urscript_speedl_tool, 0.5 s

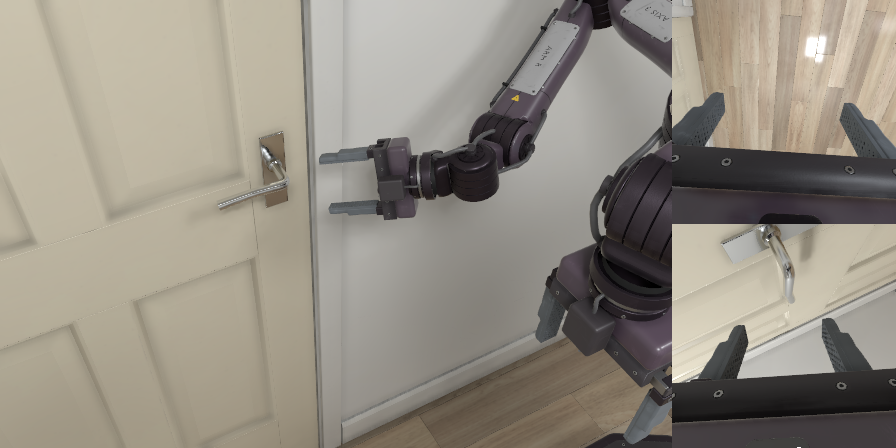R -6 684 786, -96 23 15, 17 93 -32, 70. L 233 546 358, 0 100 0, 46 0 -89, 110. Camera 1746, 0 70 71, 100 0 0

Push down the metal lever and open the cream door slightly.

speedl(in_tool([-0.015, 0.024, 0.073, 0.14, 0.29, -0.16]), a=5) # right
rq_move(93) # right
speedl(in_tool([0.000, 0.000, 0.000, 0.00, 0.00, 0.00]), a=5) # left
rq_move(0) # left
